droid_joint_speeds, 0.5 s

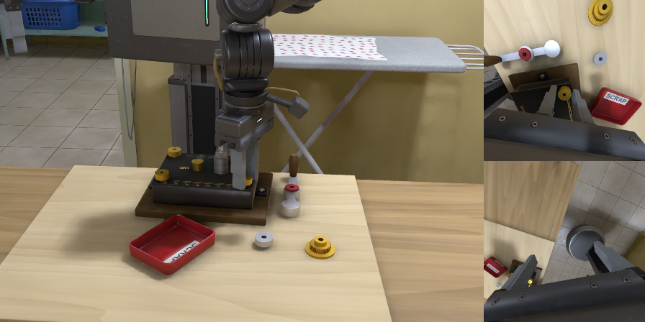R joints 144 23 -126 114 -59 40 -136, 457 -192 1137, 1 1 -100, -73 -68 -1, 110. L joints 116 30 -126 98 -65 19 -130, 550 270 961, 0 0 -100, 96 -27 0, 29. Torso joints 709. Base. Camera 1326 458 1390, -87 -22 -45, -25 97 1

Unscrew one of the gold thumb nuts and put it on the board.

[0.00, 0.00, 0.00, 0.00, 0.00, 0.00, 0.00, 0.00, 0.06, -0.04, -0.13, 0.00, 0.13, 0.06, -1.28, 1.00, 0.000, 0.000, 0.000, 0.000]
